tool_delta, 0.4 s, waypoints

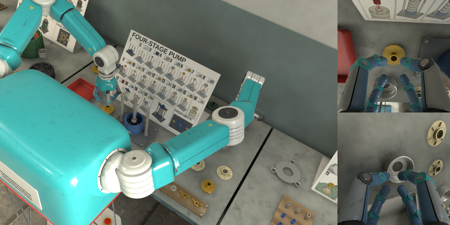R 362 931 790, -20 94 -28, -95 -25 -17, 22, tips 0 -18 123, 18 0 123, 0 18 123, -18 0 123. L -134 932 897, 0 100 0, 97 0 24, 33, tips 0 23 123, 23 0 123, 0 -23 123, -23 0 123. Base. Camera 1004, 9 74 67, 99 -13 0

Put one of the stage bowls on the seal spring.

R492494528500500500501i500500499m500500500r499500500 L500500500500500500499t500500500i500500500m500500500r500500500
